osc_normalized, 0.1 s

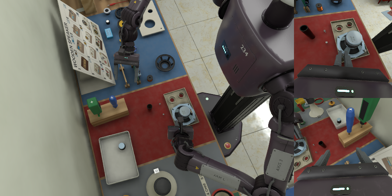R 486 -198 148, 30 64 -71, 90 -43 0, 85. L 304 63 49, -21 -63 -74, -95 32 0, 8. Base. Camera 513 323 1149, -9 -36 -93, -96 29 -3

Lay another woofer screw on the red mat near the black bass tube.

[0.000, 0.000, 0.000, 0.000, 0.000, 0.000, -0.55, 0.098, -0.072, 0.017, 0.000, 0.001, 0.077, 0.99, 0.000, 0.000, 0.000]
